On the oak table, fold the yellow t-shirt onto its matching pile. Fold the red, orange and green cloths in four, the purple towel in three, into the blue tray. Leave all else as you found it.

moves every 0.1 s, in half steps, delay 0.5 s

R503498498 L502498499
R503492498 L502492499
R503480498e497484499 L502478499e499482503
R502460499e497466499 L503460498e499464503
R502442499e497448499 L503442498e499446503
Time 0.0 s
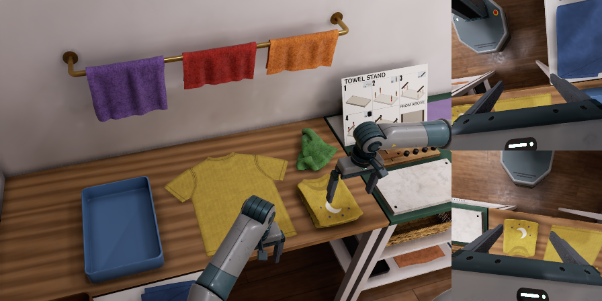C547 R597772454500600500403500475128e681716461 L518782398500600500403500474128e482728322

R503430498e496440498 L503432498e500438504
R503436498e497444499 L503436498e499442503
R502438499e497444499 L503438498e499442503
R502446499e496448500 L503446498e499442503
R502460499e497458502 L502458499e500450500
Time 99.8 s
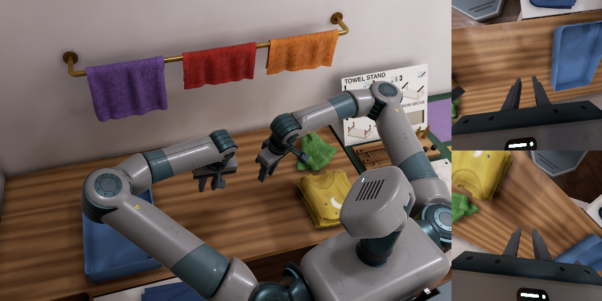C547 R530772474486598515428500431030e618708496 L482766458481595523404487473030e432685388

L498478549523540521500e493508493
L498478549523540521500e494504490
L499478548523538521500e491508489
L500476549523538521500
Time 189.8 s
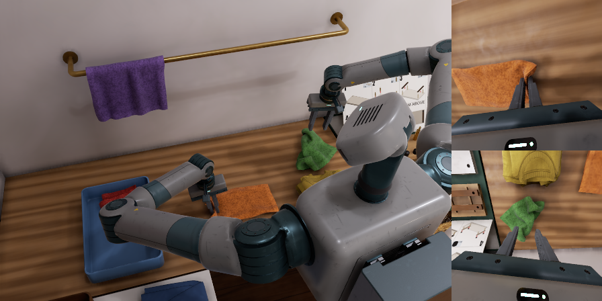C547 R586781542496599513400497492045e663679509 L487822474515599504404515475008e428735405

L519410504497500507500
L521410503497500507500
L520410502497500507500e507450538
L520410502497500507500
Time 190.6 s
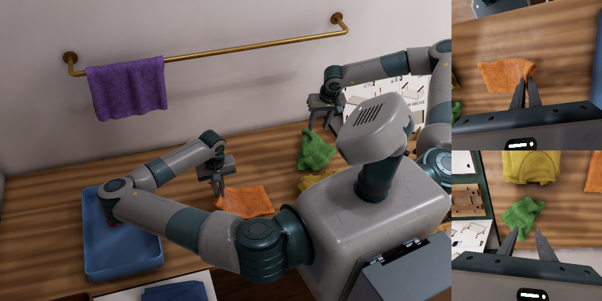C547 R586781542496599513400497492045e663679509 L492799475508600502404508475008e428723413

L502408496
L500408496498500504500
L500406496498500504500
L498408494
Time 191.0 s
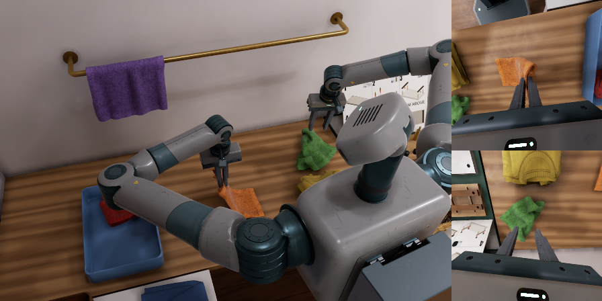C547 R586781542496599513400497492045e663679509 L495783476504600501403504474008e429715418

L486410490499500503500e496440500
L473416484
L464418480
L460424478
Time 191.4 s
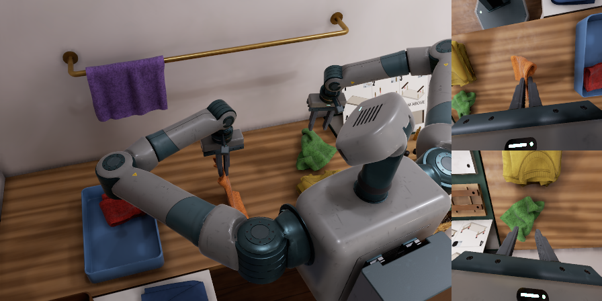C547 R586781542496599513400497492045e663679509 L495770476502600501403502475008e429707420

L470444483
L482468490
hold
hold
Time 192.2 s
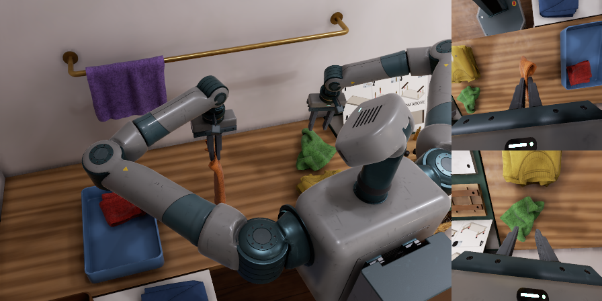C547 R586781542496599514400497492045e663680508 L489746472500600500403500475008e426692417

hold
hold
hold
hold
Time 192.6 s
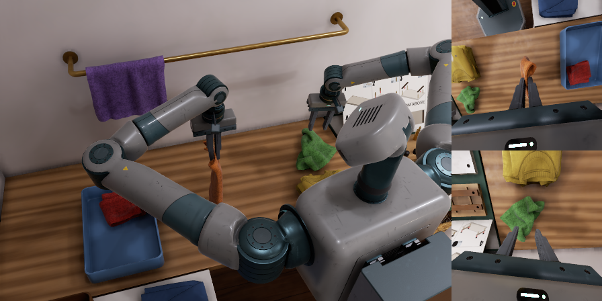C547 R586781542496599513400497492045e663680508 L488746472500600500403500475008e426692416

hold
hold
hold
L477488501
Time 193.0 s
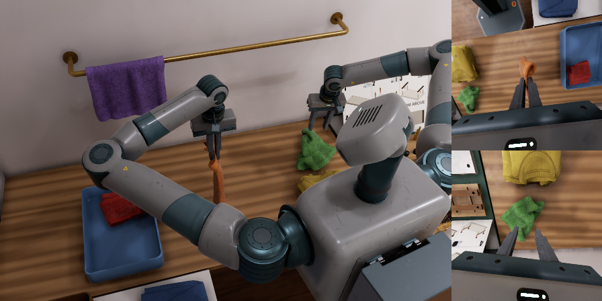C547 R586781542496599513400497492045e663680508 L488746472500600500403500475008e426692416

L454480503
L436472507
L429470507
L425468509
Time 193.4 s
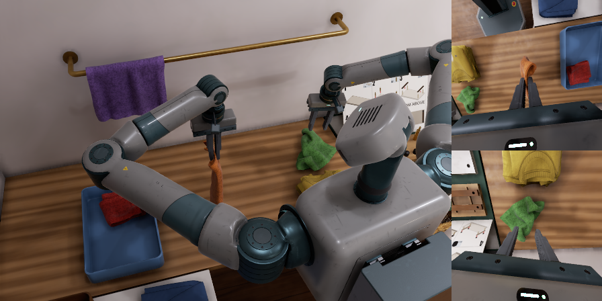C547 R586781542496599513400497492045e663680508 L488746472500600500403500475008e426692416

L425468509
L427468508
L425468509
L425474509
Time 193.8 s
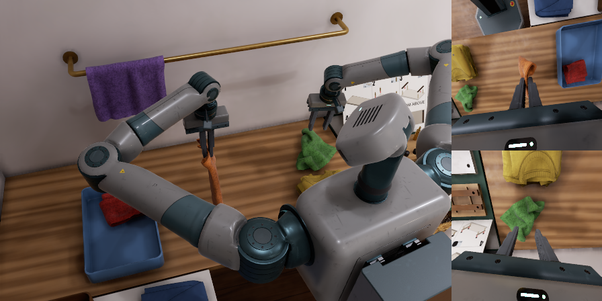C547 R586781542496599513400497492045e663680508 L482743473500600500403500475008e424691414

L423482509
L421490510
L421492510
L419494511e494492487
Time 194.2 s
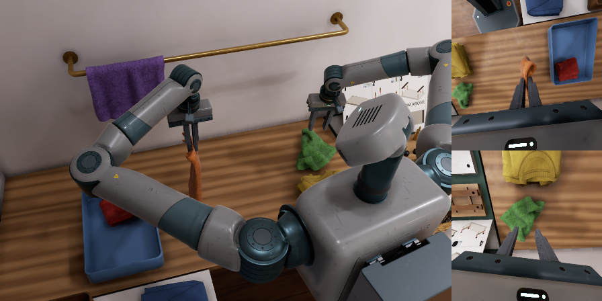C547 R586781542496599513400497492045e663680508 L470739475501600500403501475008e421689408

L419494511
L420494512
L422496511
L421496510
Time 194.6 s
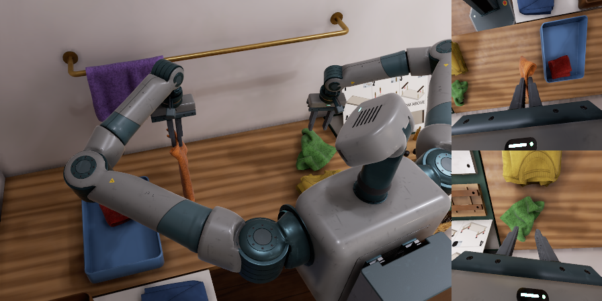C547 R586781542496599514400497492045e663680508 L458736477501600500403501475008e419688404

L421498510
L423506509499496503500
R501498497 L427518508499494503500
L432530505501492502500
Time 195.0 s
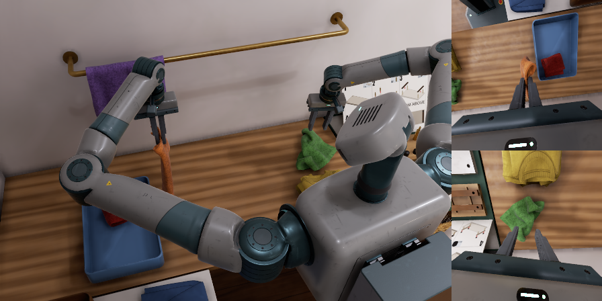C547 R586781542496599514400497492045e663679509 L446736479501600500403501475008e418687401

L434536504501490502500
L434542504501488502500
L438540503501488502500
L453530501
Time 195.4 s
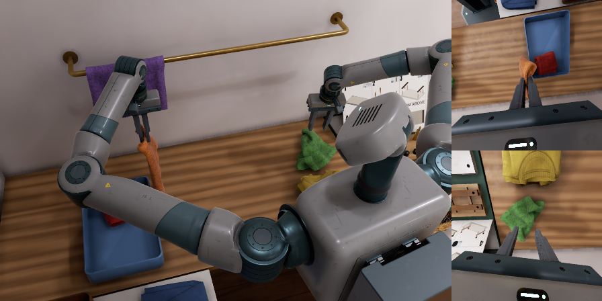C547 R586781542496599514400497492045e663679509 L432736481501600499403500474008e417687400

hold
hold
hold
hold
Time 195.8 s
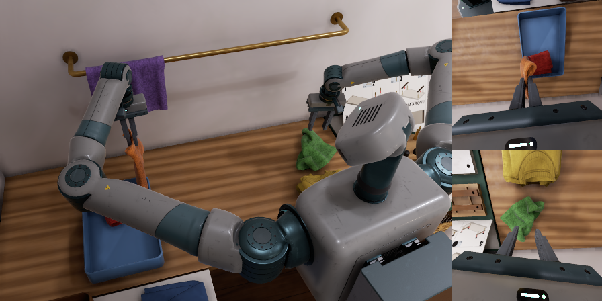C547 R586781542496599514400497492045e663679509 L421742483501600500405501469008e417690399

hold
hold
L496514498500498500500
L492530495
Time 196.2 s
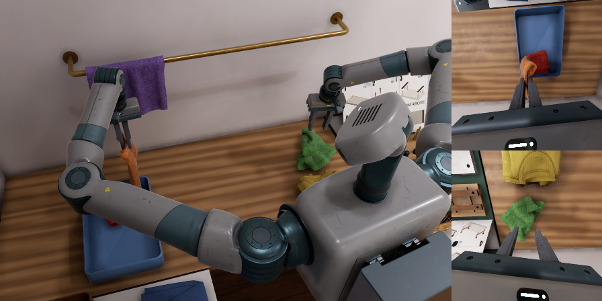C547 R586781542496599514400497492045e663679509 L417745483500600500406500466008e416692399

L489542493500496500500
L486546492e499516498
L479544490500496500500
L473540487
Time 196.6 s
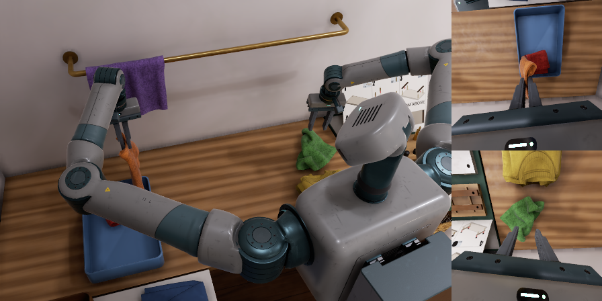C547 R586781542496599514400497492045e663679509 L417745483500600500406500466008e416692398

L469536484501496502500
L466534484
L465534482501496502500
L463534483
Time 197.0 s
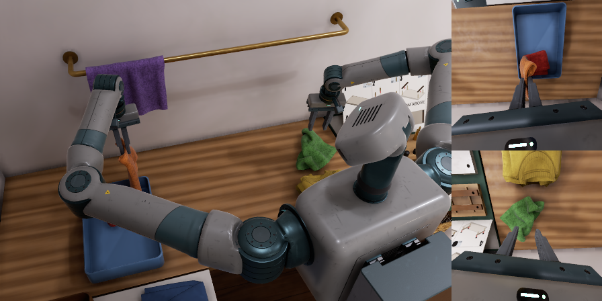C547 R586781542496599513400497492045e663679509 L415752482500600500406500465008e416694398

L462532481
L462532481500498500500
L463532483500498500500
L463534483
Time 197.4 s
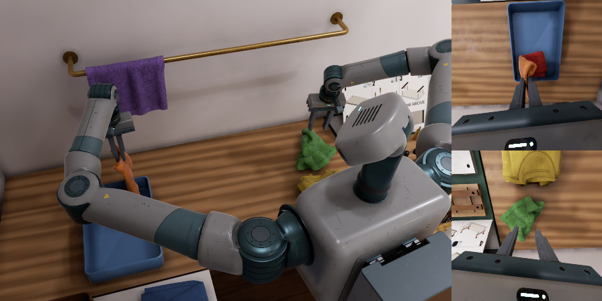C547 R586781542496599514400497492045e663679508 L410757481500600500407500464008e415697395

L465532482
L465532482
L465532482501498502500
L462532481
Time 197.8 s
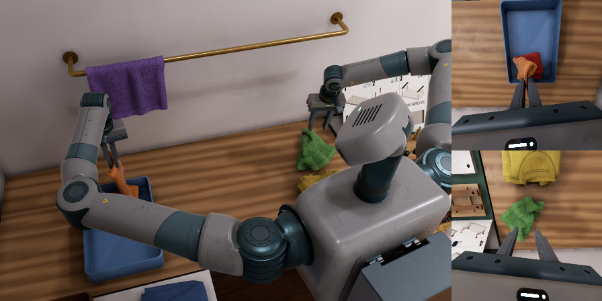C547 R586781542496599514400497492045e663679508 L403764478500600500407500463008e414699393

L462532481
L465534482500498500500
L465534482
L465532482
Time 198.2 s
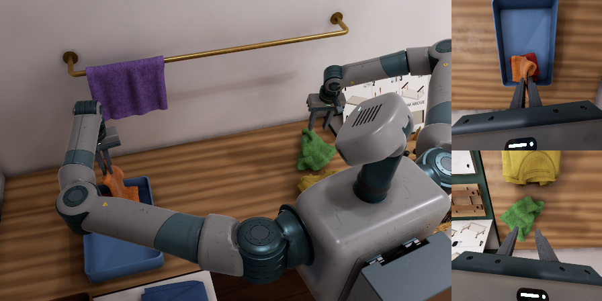C547 R586781542496599514400497492045e663679508 L397769475500600500407500462008e414702391

L465532482
L464534480e503510508
L464534480
L462532481
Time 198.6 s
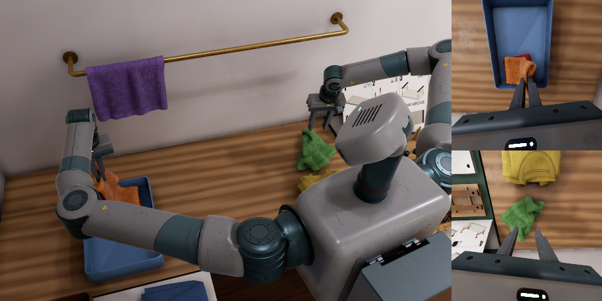C547 R586781542496599514400497492045e663679508 L391775473500600500408500462008e414704390

L465532482
L468530483
L477522486
hold
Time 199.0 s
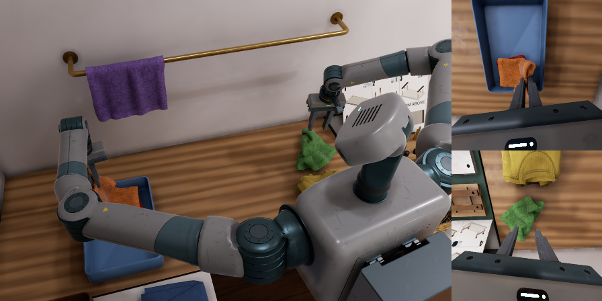C547 R586781542496599514400497492045e663679509 L386780470500600500408500461008e414706390

hold
hold
hold
hold
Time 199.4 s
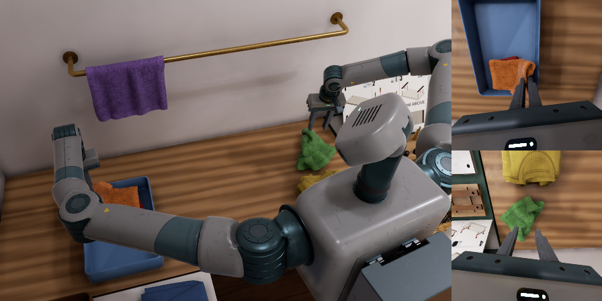C547 R586781542496599514400497492045e663679508 L380786468500600500408500462008e414708390

hold
hold
L503496501
hold
hold
L503496498
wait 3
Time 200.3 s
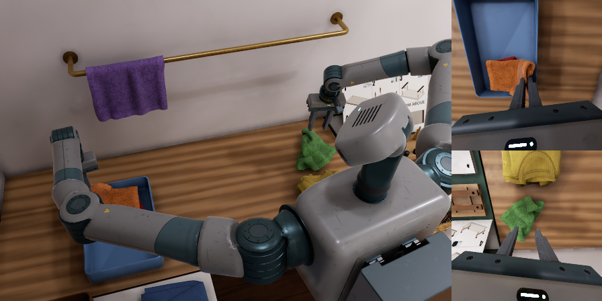C547 R586781542496599514400497492045e663679508 L378787467500600500408500461008e414709390

L514502503499502503500
L527506509497504507500
L538508511496504509500
L540508515495506510500
L540510515496504512500
L539514513494504513500
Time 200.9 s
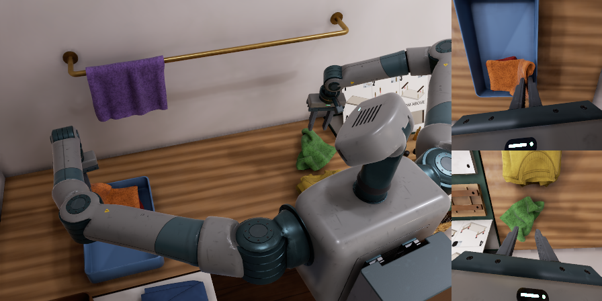C547 R586781542496599514400497492045e663679508 L378787467500600500408500461008e414709390

L539514513495504515500
L539516513495504515500
L539516513494504516500
L539516513494504516500e511504529
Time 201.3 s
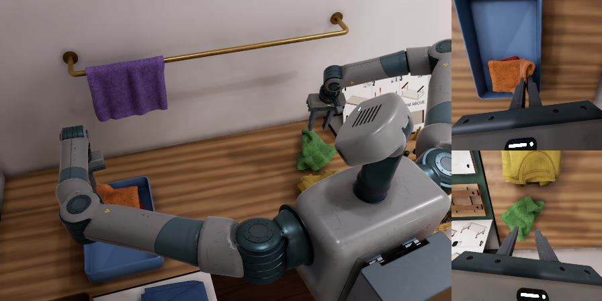C547 R586781542496599514400497492045e663679509 L382788468497600499407496463008e414709390

L537516514494504516500
L535518514495504518500
L534520512496504517500
L535522511496504517500
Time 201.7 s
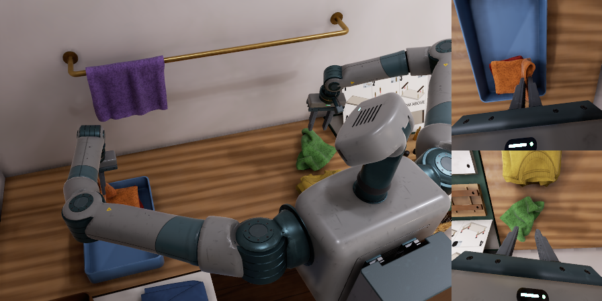C547 R586781542496599514400497492045e663679509 L389791471488599496407488466008e415710391

L534524509494502516500
L532524510494502516500
L534524512495502518500
L534524512495504518500
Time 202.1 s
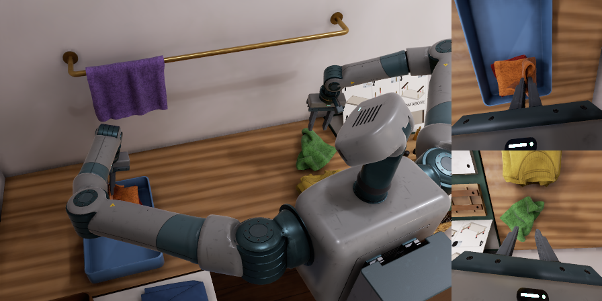C547 R586781542496599514400497492045e663679509 L394794474480598493408478469008e416711395

L532524510495504518500
L532524510495504518500
L530526510495504518500
L530528510495504518500
